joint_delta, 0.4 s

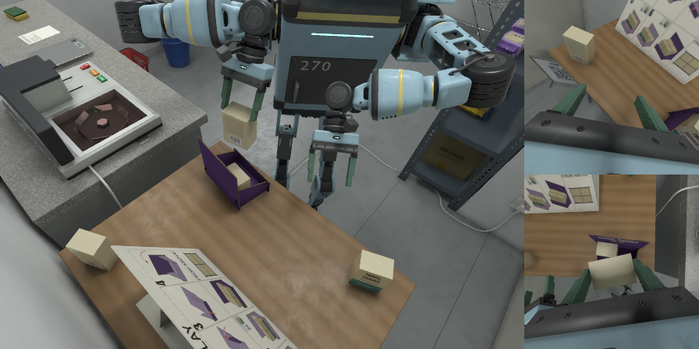R joints 124 58 -82 136 -90 106 103, 374 -268 1158, 35 -19 -92, -47 -88 0, 74. L joints 115 9 -107 114 -136 84 108, 483 -31 1034, 75 -7 -66, -9 -100 0, 87. Torso joints 481. Base. Camera 952 -207 1644, -62 0 -79, -3 100 3

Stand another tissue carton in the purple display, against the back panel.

R545517405551507505698498 L504500503502502503499500 T499
